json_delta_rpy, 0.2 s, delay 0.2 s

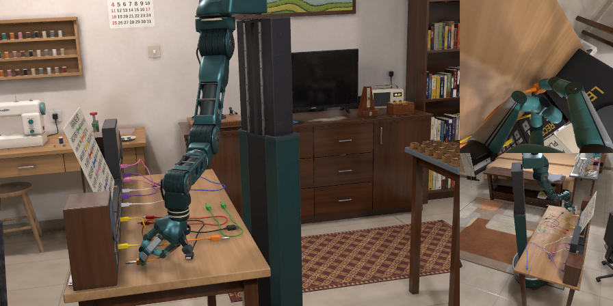R 495 234 19, 60 -31 -74, 69 -27 67, 23, tips 0 29 106, 12 7 149, -13 8 150. Base. Camera 1009 1493 628, -53 -82 -23, -83 55 -5

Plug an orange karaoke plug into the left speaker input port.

{"arm": {"position": {"x": -1.3, "y": -1.8, "z": 3.4}, "rotation": {"roll": 0.2, "pitch": -0.1, "yaw": -0.2}, "grip": 0.05}}
